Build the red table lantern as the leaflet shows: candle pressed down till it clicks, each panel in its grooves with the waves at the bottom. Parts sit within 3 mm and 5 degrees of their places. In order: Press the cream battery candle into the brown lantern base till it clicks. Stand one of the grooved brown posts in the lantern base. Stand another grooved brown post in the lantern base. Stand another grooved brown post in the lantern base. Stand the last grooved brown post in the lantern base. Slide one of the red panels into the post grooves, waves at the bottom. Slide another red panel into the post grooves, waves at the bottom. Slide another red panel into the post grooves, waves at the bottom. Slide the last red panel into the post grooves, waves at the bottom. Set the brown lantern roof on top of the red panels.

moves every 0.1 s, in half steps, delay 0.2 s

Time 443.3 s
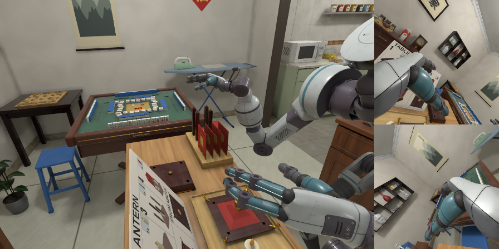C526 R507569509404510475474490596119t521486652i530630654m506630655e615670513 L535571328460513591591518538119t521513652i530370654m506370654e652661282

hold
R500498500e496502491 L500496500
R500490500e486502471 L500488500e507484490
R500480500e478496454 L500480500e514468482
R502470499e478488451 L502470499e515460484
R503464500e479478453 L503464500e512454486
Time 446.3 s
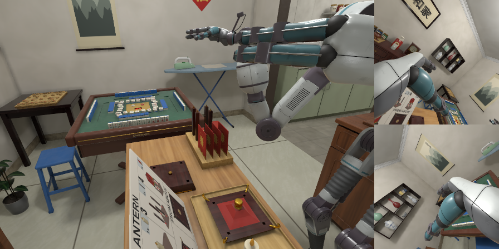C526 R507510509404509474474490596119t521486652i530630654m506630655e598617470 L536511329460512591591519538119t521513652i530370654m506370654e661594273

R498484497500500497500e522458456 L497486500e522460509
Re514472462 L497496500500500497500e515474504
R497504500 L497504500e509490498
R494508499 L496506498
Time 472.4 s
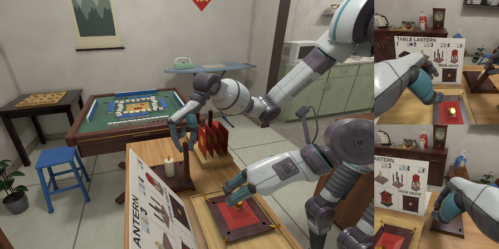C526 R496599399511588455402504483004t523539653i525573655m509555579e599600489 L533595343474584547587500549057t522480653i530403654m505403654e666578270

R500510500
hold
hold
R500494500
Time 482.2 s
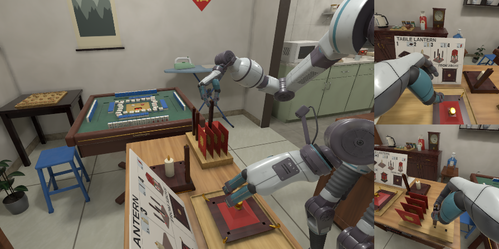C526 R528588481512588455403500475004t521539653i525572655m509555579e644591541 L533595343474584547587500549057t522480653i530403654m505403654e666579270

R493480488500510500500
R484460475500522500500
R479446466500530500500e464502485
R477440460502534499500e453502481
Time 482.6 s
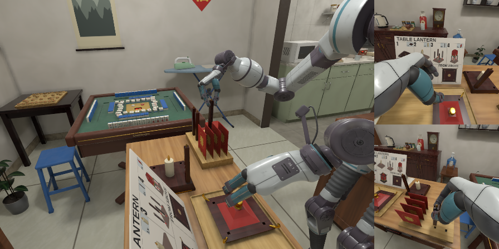C526 R527586480511588454403500478005t521539653i525572655m509555579e643591541 L533595343474584547587500549057t522480653i530403654m505403654e666579270

R473436458502538499500
R473434458500538500500
R473436458500536500500
R473436458500536500500
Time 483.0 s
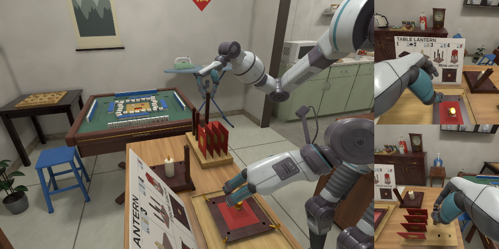C526 R522573472499588453400501503005t521539653i525572655m509555579e633591538 L533595343474584547587500549057t522480653i530403654m505403654e666578270

R475436456500538500500
R473440455502538499500
R473452455502536499500
R475470456500536500500
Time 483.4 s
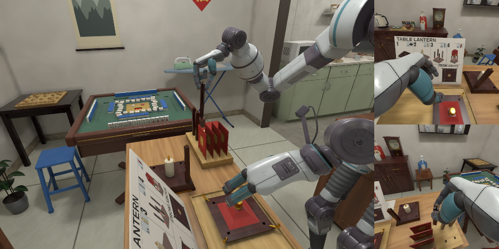C526 R515559463487588455405501531005t521539653i525572655m509555579e616588532 L533595343474584547587500549057t522480653i530403654m505403654e666578270

R476498458499536498500
R476522458500536497500t503510498i501490497m500501500
R475546456502538499500
R473560458502538499500
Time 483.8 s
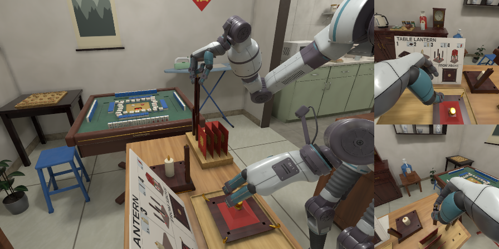C526 R509553453475588460417502556005t521539653i525572655m509555579e600586520 L533595343474584547587500549057t522480653i530403654m505403654e666578270

R475568456502536499500
R476566458500536500500
R478564461500534500500e491520442
R478560464502532499500e499528428
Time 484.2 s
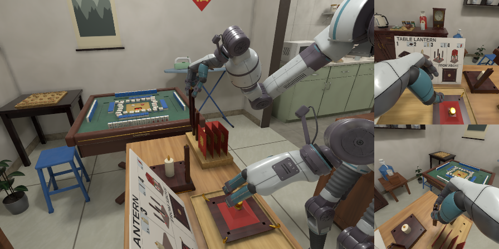C526 R503564445466589469437503577005t522539653i524572655m509556579e595590506 L533595343474584547587500549057t522480653i530403654m505403654e666578270

R476560465502532499500e515548386
R477564460499534498500e525554361
R479568456500534500500e522542373
R479564458503534500500e515522396
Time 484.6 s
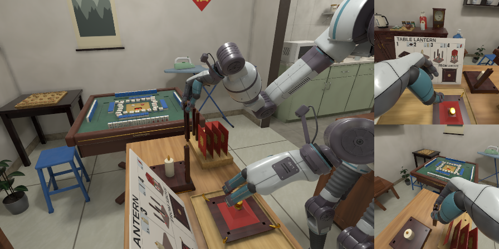C526 R497577438460589478458504591005t522539653i524572655m509556579e596597488 L533595343474584547587500549057t522480653i530403654m505403654e666578270

R483554470502528499500e509510426
R488540484500518500500
R494528495
R498514497500502500500
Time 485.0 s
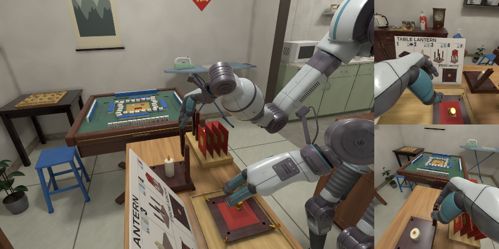C526 R493590429456589488481504598005t522539653i524572655m509556579e599603465 L533595343474584547587500549057t522480653i530403654m505403654e666578270

R500506500500502500500
R500506500t501509498
R500506500
hold
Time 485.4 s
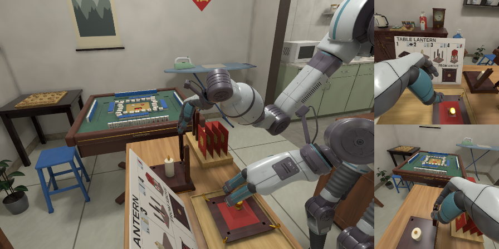C526 R492594429456589489485504599005t522539653i524572655m509556579e600604463 L533595343474584547587500549057t522480653i530403654m505403654e666578270

R500502500
hold
R500502500
hold
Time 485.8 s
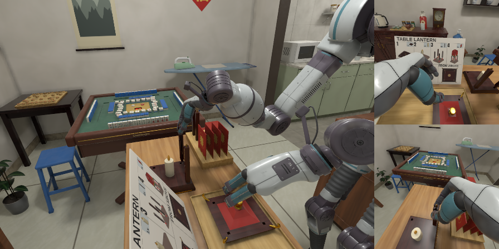C526 R492595428456589490485504599005t522538653i524572655m509556579e600604463 L533595343474584547587500549057t522480653i530403654m505403654e666578270

hold
hold
R495504504
R492510509t500510497
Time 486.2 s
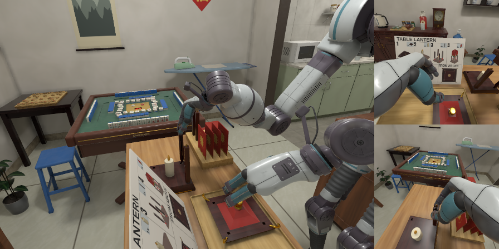C526 R492595428456589490485504599005t522538653i524572655m509556579e600604463 L533595343474584547587500549057t522480653i530403654m505403654e666578270

R493510508
hold
R500504500
R500506500
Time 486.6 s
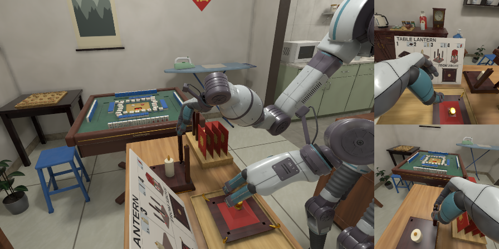C526 R490597430456589490485504599005t521539653i524572655m509556579e601605463 L533595343474584547587500549057t522480653i530403654m505403654e666578270

R500510500
R500510500
R500514500
R500514500
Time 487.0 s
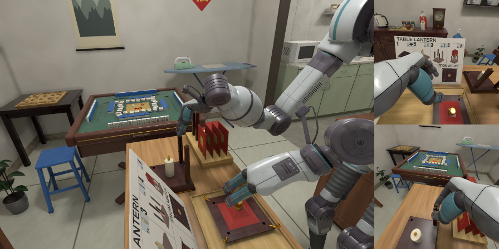C526 R490599430456589490485504599005t521539653i524572655m509556579e601605463 L533595343474584547587500549057t522480653i530403654m505403654e666578270

R500510500
hold
hold
R501510494504498502500
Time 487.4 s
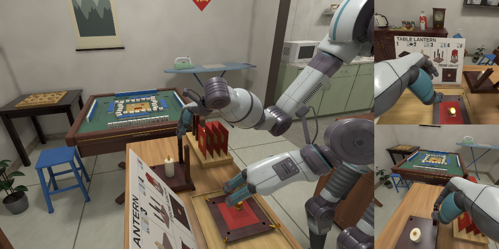C526 R490601430456589490485504599005t521539653i524572655m509556579e602606463 L533595343474584547587500549057t522480653i530403654m505403654e666578270

R503518490507496502500t501507499i501492498
Rt500502499i500497499
R499506498t499500500i500501500
Rt500499500
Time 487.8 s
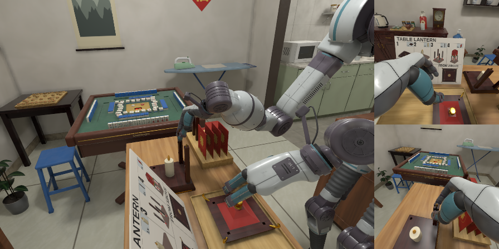C526 R491603429455589492484501599005t521538653i524572655m509556579e603606464 L533595343474584547587500549057t522480653i530403654m505403654e666578270

Ri500501500
Rt500499500i500501500
Rt500497500i499503500
Rt501493499i499509499m500499503
Rt501491500i499512499m500498505
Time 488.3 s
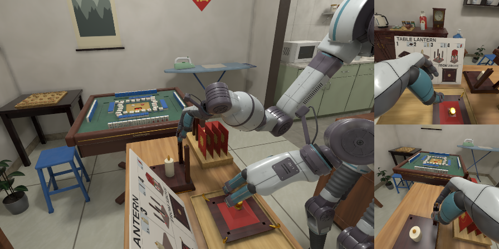C526 R490604429455589491483501599008t521537653i524574655m509556579e604606464 L533595343474584547587500549057t522480653i530403654m505403654e666578270

Rm500499509
Rt500497500i499505500m500501506
Rt500501500m500500508
Rt500502500m500500503
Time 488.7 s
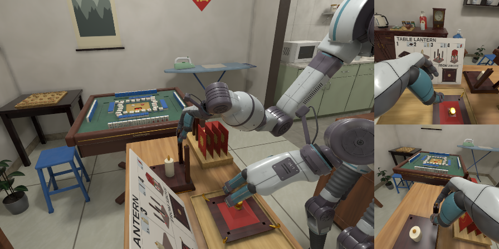C526 R490603429455589491483501599021t522528653i523585654m509554584e604606464 L533595343474584547587500549057t522480653i530403654m505403654e666578270

Rm500500503
Rm500500502
hold
hold
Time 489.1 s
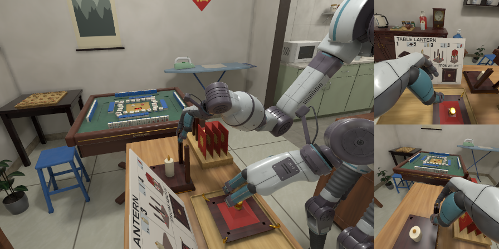C526 R490603429455589491483501599021t522529653i522587655m509554591e604606464 L533595343474584547587500549057t522480653i530403654m505403654e666578270

hold
hold
hold
R506472501e486492505
R510442503e476486505
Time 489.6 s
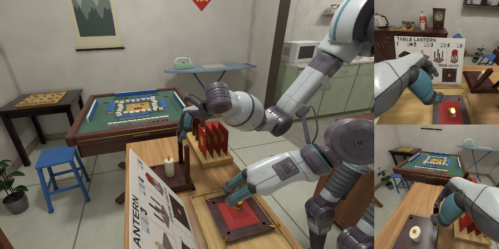C526 R490603429455589491483501599020t522530653i522587655m509554592e604606464 L533595343474584547587500549057t522480653i530403654m505403654e666578270

R510426507500496500500
R512432513500492497500e488492494
R510452530502480499500e505504516
R511478544500470500500e522512556
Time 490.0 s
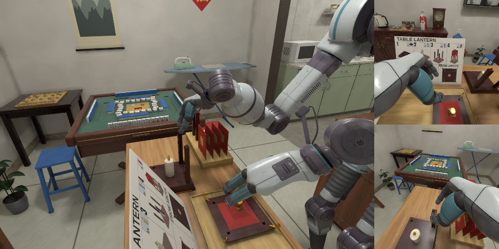C526 R492591430455589491481501598020t522530653i522587655m509554593e600604465 L533595343474584547587500549057t522480653i530403654m505403654e666578270

R511496554500464500500
R509496556498464501500
R509500556498464501500
R510500553500462500500
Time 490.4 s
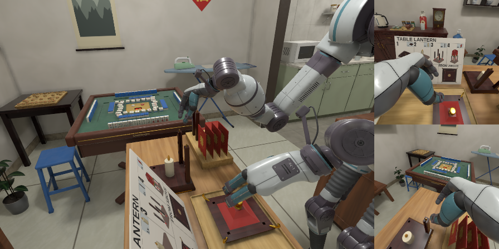C526 R495586439459589481460501591020t522530653i522587655m509554593e603606474 L533595343474584547587500549057t522480653i530403654m505403654e666579270

R509500551501462502500e536498588
R510502553498462501500e539494588
R511502554498464501500e540490583
R508498554498464501500
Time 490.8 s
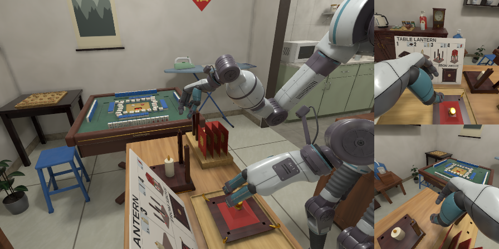C526 R497586449465589471436500576020t522530653i522587655m509554593e611606492 L533595343474584548587500549057t522480653i530403654m505403654e666579270

R507500552498462501500
R510502553498462501500
R510502553497464500500
R508500554497464500500
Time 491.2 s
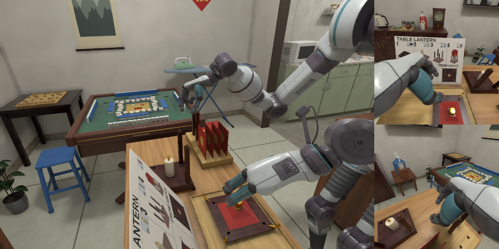C526 R500586460475589462417500555020t522530653i522587655m509554593e619603510 L533595343474584547587500549057t522480653i530403654m505403654e666578270

R505500554498462501500
R507500552498462501500
R507502552499464498500
R507500552499464498500
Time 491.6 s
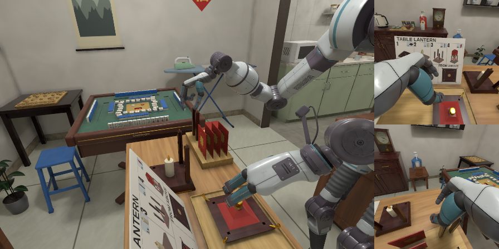C526 R502586471486589456405500530020t522530653i522587655m509554593e625598525 L533595343474584547587500549057t522480653i530403654m505403654e666578270

R507502552498464501500
R507502552498464501500
R509502551499464498500
R506500548499464498500
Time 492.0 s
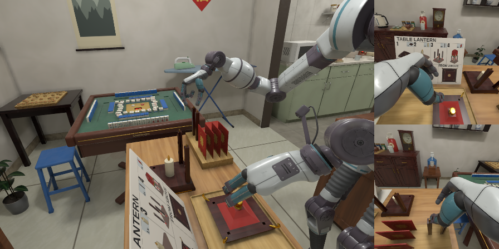C526 R504586482498589454400500503020t522530653i522587655m509554593e629590536 L533595343474584547587500549057t522480653i530403654m505403654e666578270

R505500539497470500500
R504500529497480500500
R503502518500488500500
R502500509502494499500
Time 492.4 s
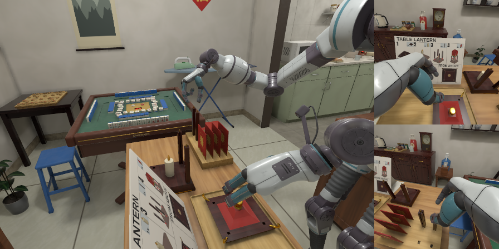C526 R506586491510588454402500479020t522530653i522587655m509554593e628584543 L533595343474584547587500549057t522480653i530403654m505403654e666578270

hold
hold
hold
R508502471
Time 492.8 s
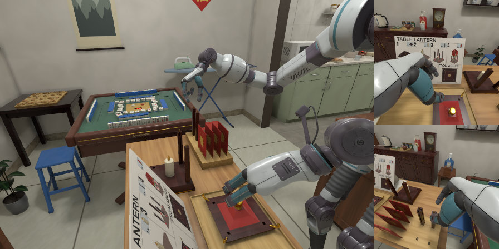C526 R507586493512588455403500474020t522530653i522587655m509554593e628582545 L533595343474584547587500549057t522480653i530403654m505403654e666578270

R518500444500498500500
R520500437
R517498447
R512500466
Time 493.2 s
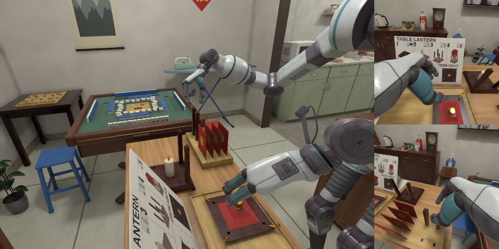C526 R509586485512588455404500474020t522530653i522587655m509554593e628583543 L533595343474584547587500549057t522480653i530403654m505403654e666578270

R503500488
R500500497497498500500
hold
R500500500500500500500
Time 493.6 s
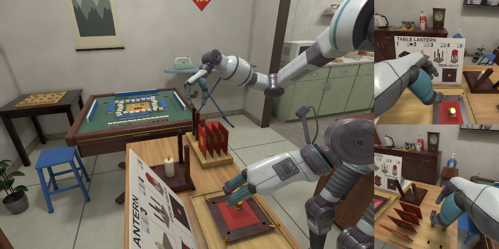C526 R511586479512588455404500474020t522530653i522587655m509554593e628585542 L533595343474584547587500549057t522480653i530403654m505403654e666578270

hold
R500502500
R499514496
R498528491500502500500
